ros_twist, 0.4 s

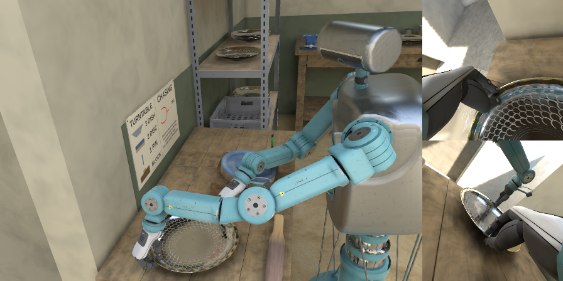R 493 136 38, 20 29 -94, 51 78 35, 3, tips 15 38 124, 23 55 125, 6 57 125. L 646 374 37, -19 -30 -94, -50 -79 35, 0, tips 15 -36 123, 25 -50 126, 7 -50 123. Base. Camera 219 1037 811, 28 -85 -44, -96 -29 -6

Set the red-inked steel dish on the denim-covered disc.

right_twist: {linear: {x: -0.001, y: -0.001, z: 0.068}, angular: {x: 0.00, y: 0.00, z: 0.00}}
right_gripper: {position: 0.000}
right_thumb: {thumb_x: 0.002, thumb_y: 0.011, thumb_z: -0.007}
right_index: {index_x: -0.001, index_y: -0.005, index_z: -0.002}
right_middle: {middle_x: -0.001, middle_y: -0.005, middle_z: -0.005}
left_twist: {linear: {x: 0.001, y: 0.001, z: 0.069}, angular: {x: 0.00, y: 0.00, z: 0.00}}
left_gripper: {position: 0.000}
left_thumb: {thumb_x: 0.000, thumb_y: 0.000, thumb_z: 0.000}
left_index: {index_x: 0.000, index_y: 0.000, index_z: 0.000}
left_middle: {middle_x: 0.000, middle_y: 0.000, middle_z: 0.000}
cmd_vel: {linear: {x: 0.000, y: 0.000}, angular: {z: 0.000}}
